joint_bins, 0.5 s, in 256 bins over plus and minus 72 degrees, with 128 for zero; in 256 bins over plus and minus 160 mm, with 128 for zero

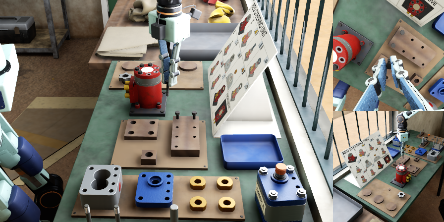R joints 13 31 4 99 -3 51 -42, 525 -86 986, -1 1 -100, 56 -83 -1, 12. Torso joints 400. Base. Camera 314 -1095 1527, 16 83 -53, 98 -21 -2

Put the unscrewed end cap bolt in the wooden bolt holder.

135 140 127 121 128 123 120 13 128 128 128 128
